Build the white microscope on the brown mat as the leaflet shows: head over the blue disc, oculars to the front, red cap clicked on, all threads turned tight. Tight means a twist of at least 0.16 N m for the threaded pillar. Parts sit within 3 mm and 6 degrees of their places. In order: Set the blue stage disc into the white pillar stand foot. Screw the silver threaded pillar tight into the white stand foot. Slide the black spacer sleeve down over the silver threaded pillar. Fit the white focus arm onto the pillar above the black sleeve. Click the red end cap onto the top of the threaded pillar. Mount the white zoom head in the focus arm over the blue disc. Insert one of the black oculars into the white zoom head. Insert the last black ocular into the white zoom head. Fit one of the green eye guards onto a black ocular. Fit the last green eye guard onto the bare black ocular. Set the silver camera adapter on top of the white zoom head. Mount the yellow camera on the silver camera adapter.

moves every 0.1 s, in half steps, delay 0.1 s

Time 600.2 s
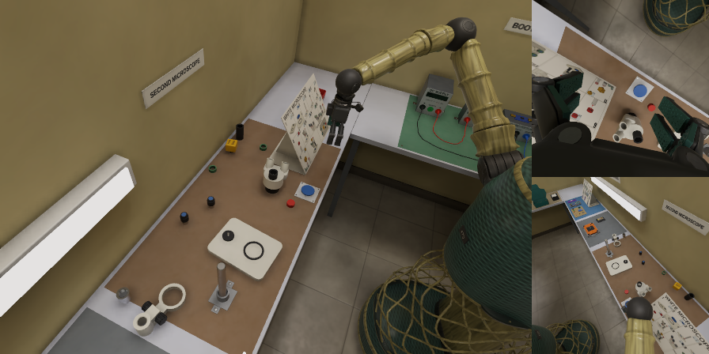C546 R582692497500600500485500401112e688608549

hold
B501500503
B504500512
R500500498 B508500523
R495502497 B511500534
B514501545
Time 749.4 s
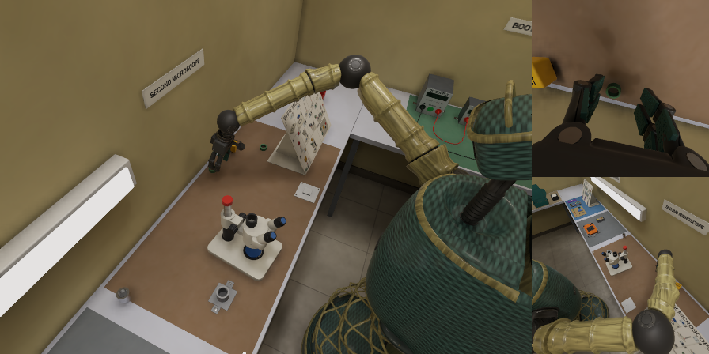C546 R466735495480598509459500409062e588635512

R487514517
R493504507
hold
hold
hold
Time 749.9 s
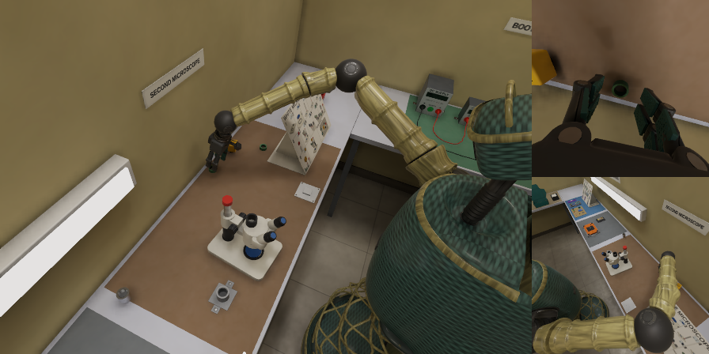C546 R465738498479597509459500409062e587637512

hold
R492516499
R486532500
R486540502
R489534504
R491526504
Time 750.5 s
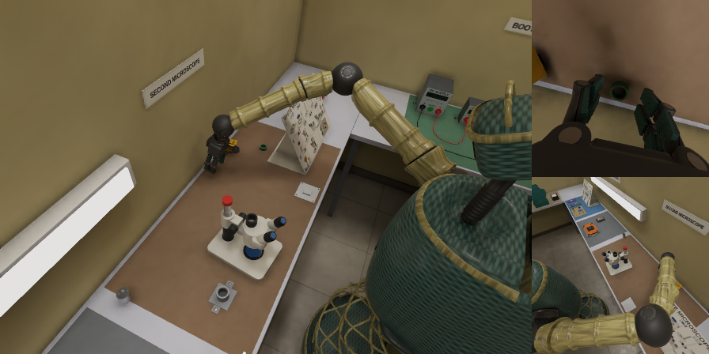C546 R462744498479597509459500409062e583641511

R492520503e492520501
R496510501
hold
hold
hold
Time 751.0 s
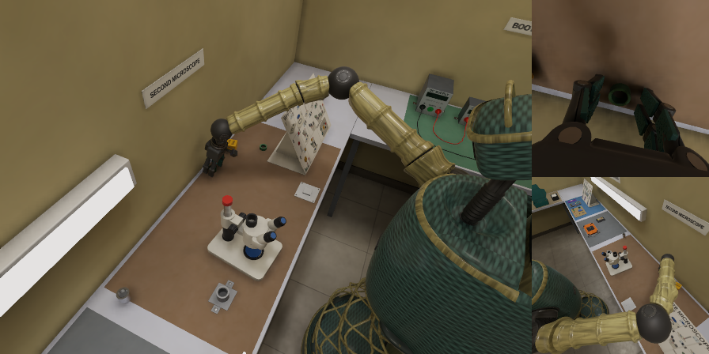C546 R461748499479597509459500409062e582644511

R500500500500500500465
hold
hold
hold
hold
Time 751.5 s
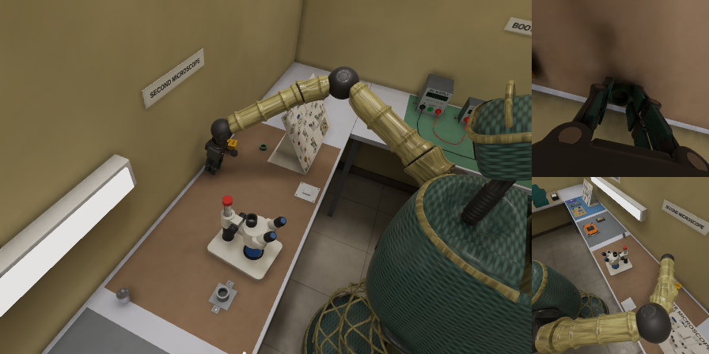C546 R461748499479597509459500409032e582644511

hold
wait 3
R508480497500496498500
R517458491500492498500
R529436481501478496500
R539426469503464491500e535464512
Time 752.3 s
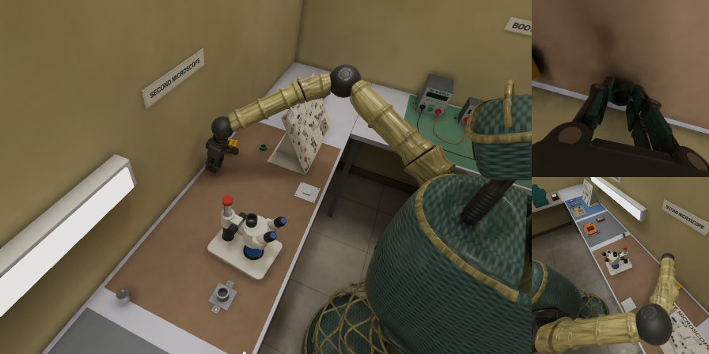C546 R463742497480598508464500407032e586638512

R548418453504452487500e539462513
R558414439503444485500e538458509
R562414428505440485500e537454504
R564420424508438486500e534454498
R565424421510438486500e532454494
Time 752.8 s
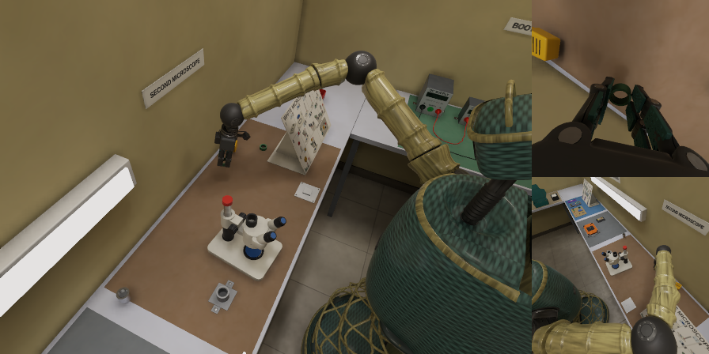C546 R479719482487599505513507401032e597626514

R567426419510438488500e529456493
R567430417510438490500e528454489
R568432415512438490500e526454487
R568434413513440492500e524456486
R567438411513440494500e523458484
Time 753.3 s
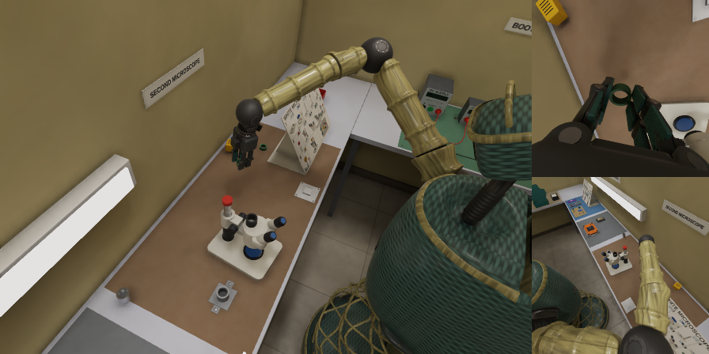C546 R497700460491599510567514427032e605613511

R567442409513438496500e523460484
R567444407514438498500e521462482
R566450405514438500500e519464482
R566456403513438502500e515468481
R563464399513438502500e511470480
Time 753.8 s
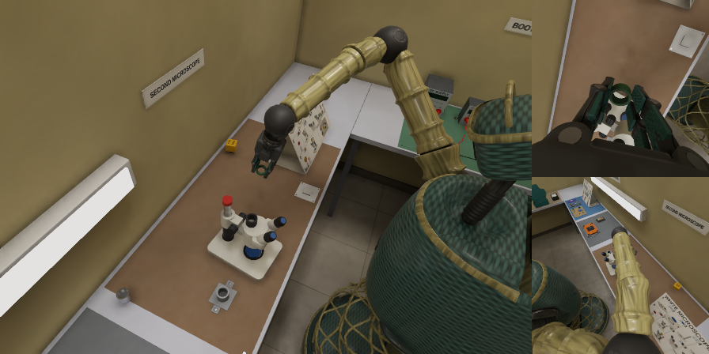C546 R516685435483597517595521478032e611603506

R561474396513438504500e502474477
R556486394511440506500e493478475
R552496395509444506500e485482474
R544508403505452507500e477488472
R531518413503460506500e471494473
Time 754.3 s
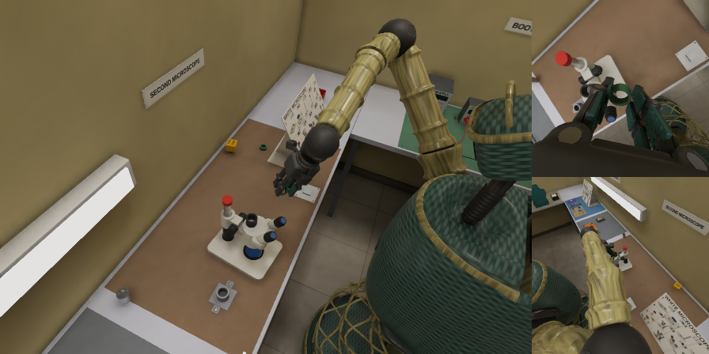C546 R532680408468594515591526534032e609596499

R522524429503468504500e467498475
R513524445503476504500e468500477
R507522462501484504500
R504516475500490502500
R502508487
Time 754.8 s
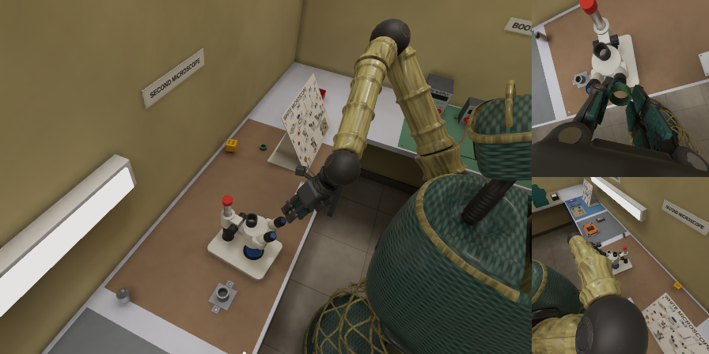C546 R537686393461592509579528554032e602595493

hold
hold
R500500500
R498502500
R491514506
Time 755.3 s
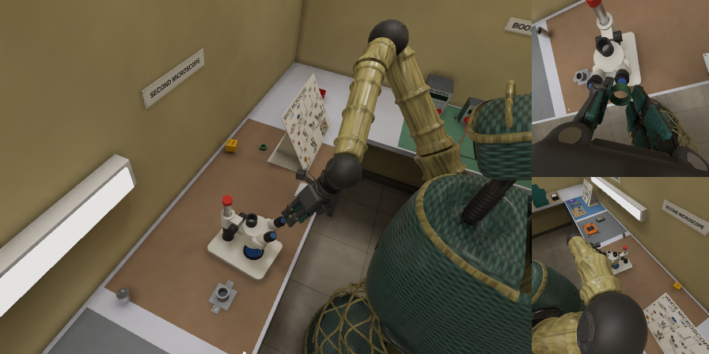C546 R537687392461592509579528555032e601596492

R484524511498500498500
R482526511
R486522511e487518508
R491518506
R492516503500498500500
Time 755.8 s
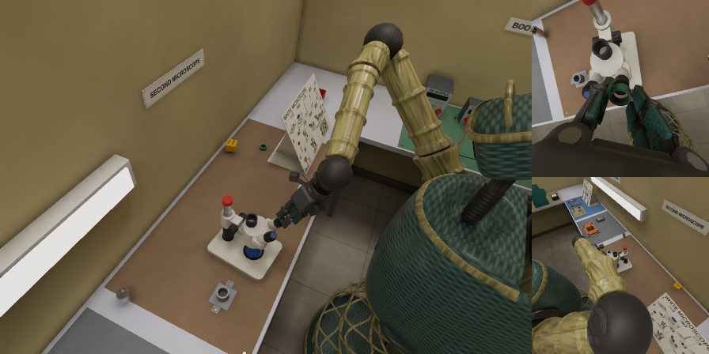C546 R533693394462592508579528555032e598600495

R492512503
R494510503
R496504501
hold
hold
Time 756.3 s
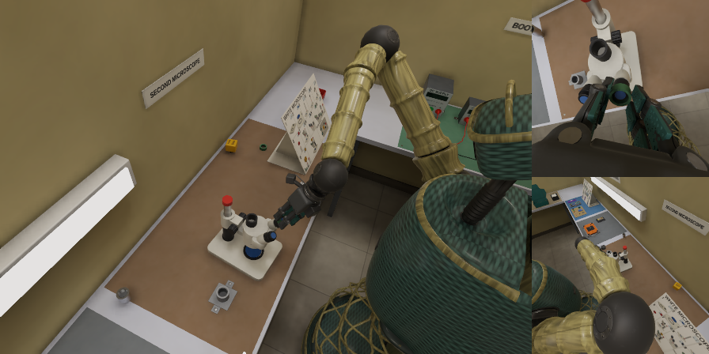C546 R532695395462592507578528556032e597601495

R498502500500500500513
hold
hold
hold
R506490499
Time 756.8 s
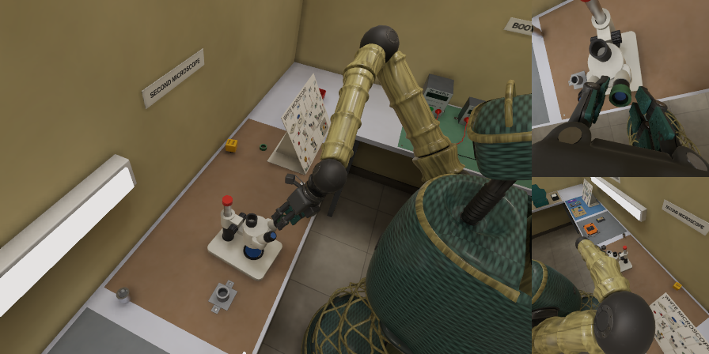C546 R531696395462592507578527556045e597601495

R512474498
R513464502500502500500e521488504
R510464510500504500500e524492510
R503462530500508498500e534494520
R500454555500514498500e550496532
